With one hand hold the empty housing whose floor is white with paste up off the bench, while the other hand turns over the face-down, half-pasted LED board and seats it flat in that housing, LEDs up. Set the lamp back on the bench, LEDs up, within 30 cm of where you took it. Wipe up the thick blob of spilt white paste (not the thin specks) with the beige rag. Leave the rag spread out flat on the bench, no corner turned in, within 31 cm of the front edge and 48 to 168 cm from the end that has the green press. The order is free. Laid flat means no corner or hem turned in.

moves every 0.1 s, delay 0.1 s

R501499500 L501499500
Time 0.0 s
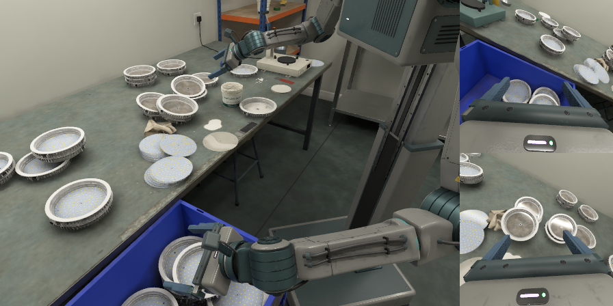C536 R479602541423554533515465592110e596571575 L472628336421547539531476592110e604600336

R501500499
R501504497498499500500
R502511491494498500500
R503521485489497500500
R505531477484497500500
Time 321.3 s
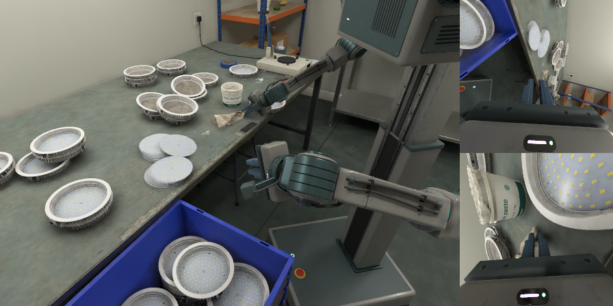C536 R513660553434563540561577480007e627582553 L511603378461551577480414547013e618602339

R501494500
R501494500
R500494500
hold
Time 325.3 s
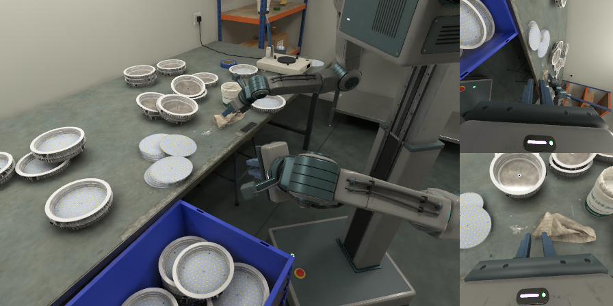C536 R493645520443572539556500583022e612603522 L511603377461551577480414547013e618602339

R494528532496500495500
R496527521
R499525512
R500521504
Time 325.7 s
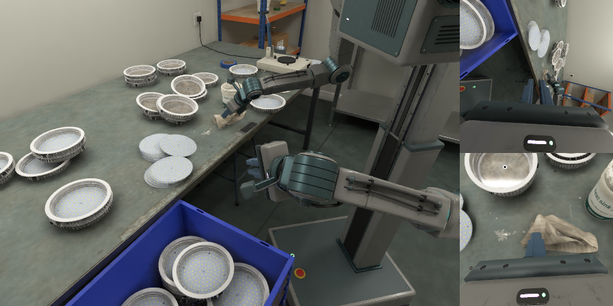C536 R490654530447576536556500583000e606600533 L511603378461551577480414547013e618602339

R499516501
R496510499
R492505498
R486502497
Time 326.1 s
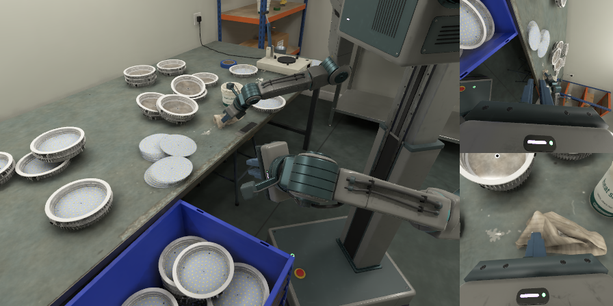C536 R489661531447577536556500583000e605601531 L511603377461551577480414547013e618602339

R482501496
R481501496
R480500495
R480500495
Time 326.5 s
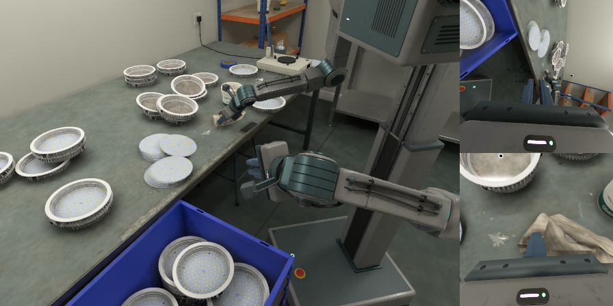C536 R484661530447577536556500583000e601603529 L511603377461551577480414547013e618602339

R479500495
R479500496
R479500495
R479500495
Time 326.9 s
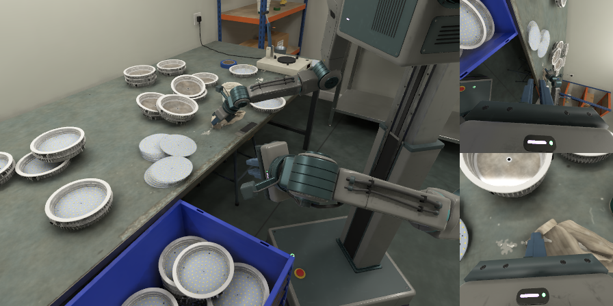C536 R478662528447577536556500583000e594604526 L511603377461551577480414547013e618602339

R480500495
R480500495
R480500495
R479500495
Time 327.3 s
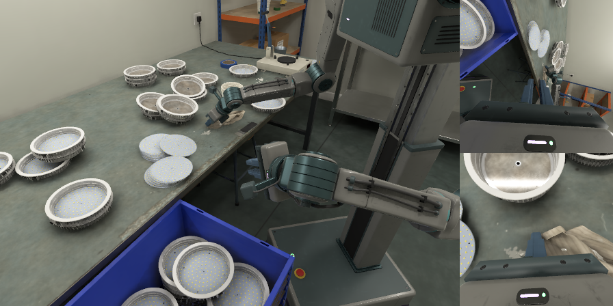C536 R471662527447577536556500583000e588605522 L511603377461551577480414547013e618602339

R479500496
R479500496
R481500496
R485496496
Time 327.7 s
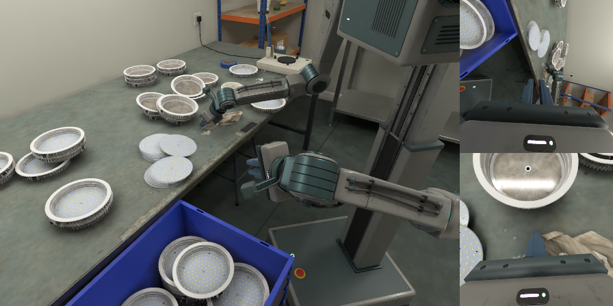C536 R464662525447577536556500583000e582606519 L511603377461551577480414547013e618602339

R490491497
R499482497
R510475497501500501500
R526471495501500502500
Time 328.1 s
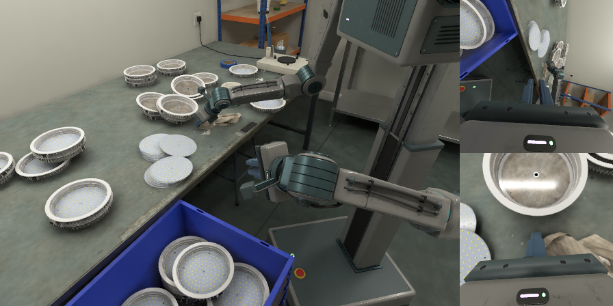C536 R460660524447577536556500583000e578606518 L511603377461551577480414547013e618602339

R540471492502500503500
R551473489502500503500
R558474487502500503500
R560476487503500504500
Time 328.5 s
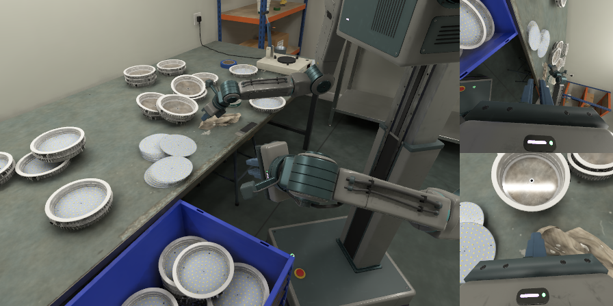C536 R470652522445575537556500583000e589606520 L511603377461551577480414547013e618602339

R558477488503500504500
R548481490
R535485493
R520491496501500501500
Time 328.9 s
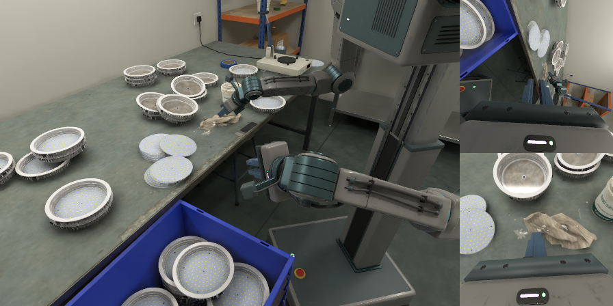C536 R488645518442572539556500583000e608605519 L511603377461551577480414547013e618602339

R510496498
hold
hold
hold
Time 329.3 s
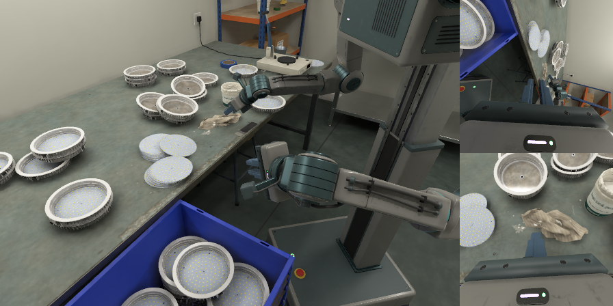C536 R493643517442571540556500583000e613604517 L511603377461551577480414547013e618602339

hold
R500503505499500500500
R498509511499500498500
R496518521497500497500
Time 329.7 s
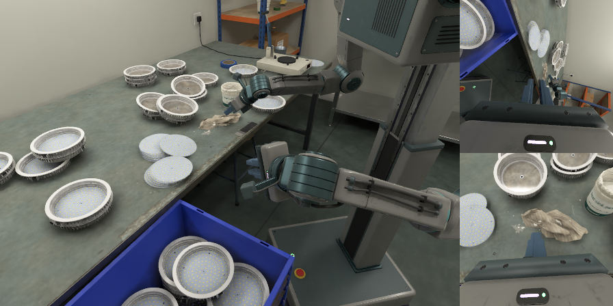C536 R493643517442571540556500583000e613604518 L511603377461551577480414547013e618602339

R495525528497500495500
R495529529496500495500
R496529525497500496500
R497527516498500497500
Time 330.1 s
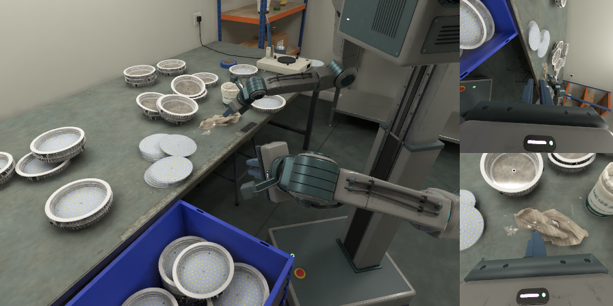C536 R492650524445575537556500583000e609602527 L511603377461551577480414547013e618602339

R499525508
R500522503
R501520500
R501516498
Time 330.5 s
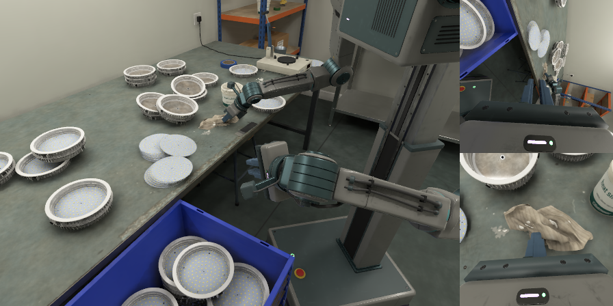C536 R491659528447577536556500583000e607602529 L511603377461551577480414547013e618602339

R501511496
R501506491
R501503485
R500503480
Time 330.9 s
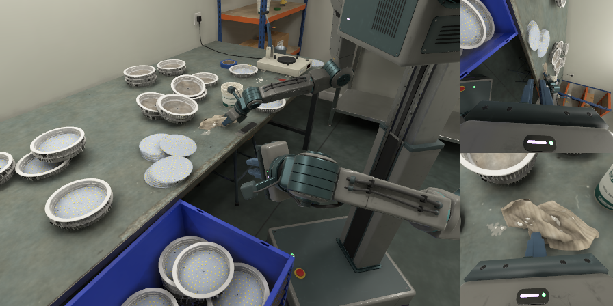C536 R491662527447576537556499583000e607603525 L511602378461551577480414547013e618602339

R500503477
R499503476
R497503476
R496503476
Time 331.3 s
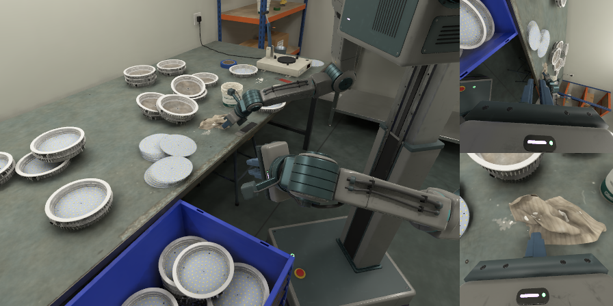C536 R490662521447576537556499583000e607604520 L511603377461551577480414547013e618602339

R494503476
R493503476
R492503476
R492503477
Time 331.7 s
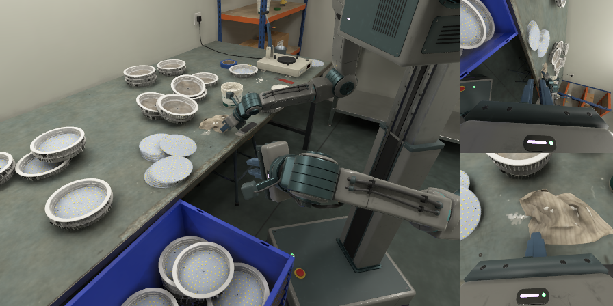C536 R489662514447576537556499583000e606606512 L511603377461551577480414547013e618602339

R492503477
R493501480
R495497485
R498489491
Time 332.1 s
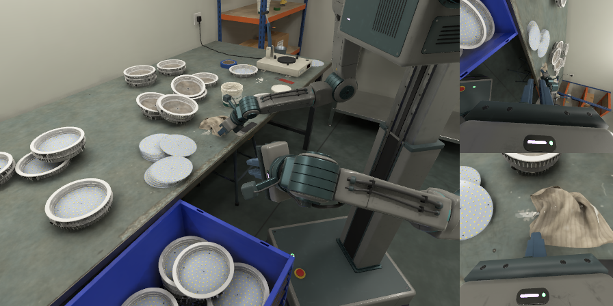C536 R486662507447576537556499583000e603608504 L511603377461551577480414547013e618602339

R501480498
R506469507500500502500
R512463517501500503500
R518461525503500505500
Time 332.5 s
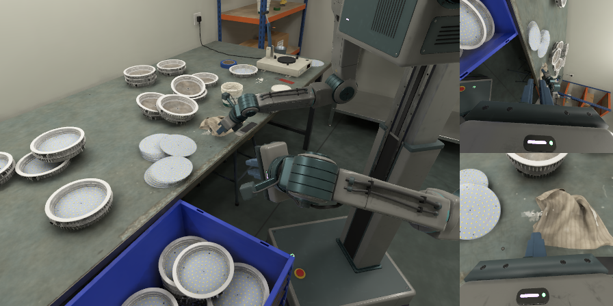C536 R486658505447577536556500583000e604608503 L510603377461551577480414547013e618602339

R521462530503500505500
R519469528503500505500
R515476523503500504500
R509486514
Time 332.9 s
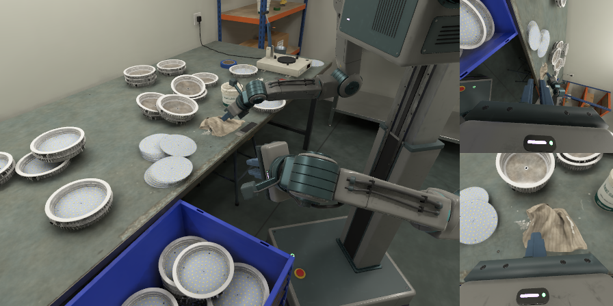C536 R491646514443573538556500583000e611605513 L511603377461551577480414547013e618602339

hold
hold
hold
hold
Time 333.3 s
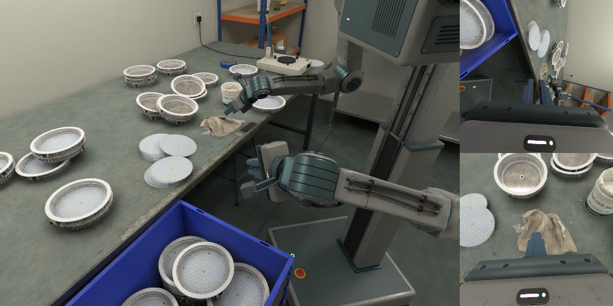C536 R493643517441571540556500583000e613604517 L511603377461551577480414547013e618602339

hold
hold
R501499500
hold
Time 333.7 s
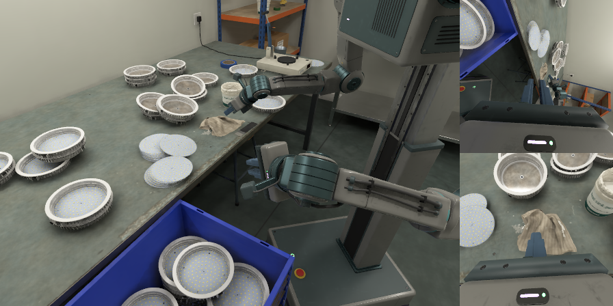C536 R493643517441571540556500583000e613604517 L511603377461551577480414547013e618602339

hold
hold
hold
hold
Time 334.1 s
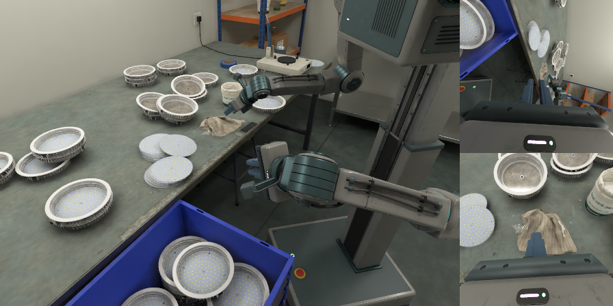C536 R493643517441571540556500583000e613604517 L511603377461551577480414547013e618602339

hold
hold
hold
hold
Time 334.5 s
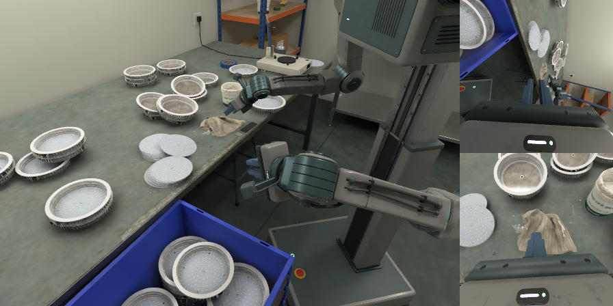C536 R493643517441571540556500583000e613604517 L511603377461551577480414547013e618602339

R500499501
R495501503499500499500
R487504505
R475509510498500498500
